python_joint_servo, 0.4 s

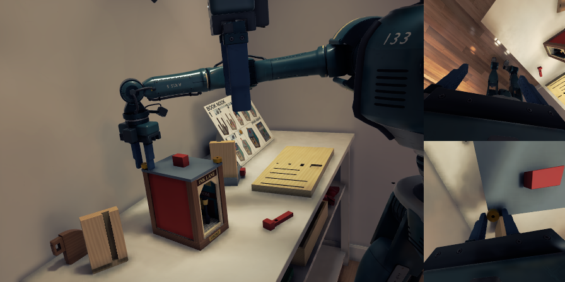R joints 85 22 -82 37 -98 90 139, 638 -273 221, -1 0 -100, -82 57 0, 33. L joints 138 44 -111 102 -55 98 -126, 403 205 470, 0 0 -100, 0 -100 0, 110. Torso joints 443. Base. Camera 437 653 540, 1 -96 -28, -99 2 -11
right.servo_j([1.480, 0.385, -1.433, 0.639, -1.705, 1.572, 2.423])
right.gripper.move(0.033)
left.servo_j([2.402, 0.775, -1.933, 1.775, -0.963, 1.704, -2.207])
left.gripper.move(0.110)
torso.move(0.443)
base.move(0.000, 0.000, 0.000)

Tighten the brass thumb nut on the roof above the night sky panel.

right.servo_j([1.478, 0.389, -1.433, 0.650, -1.705, 1.572, 2.430])
right.gripper.move(0.070)
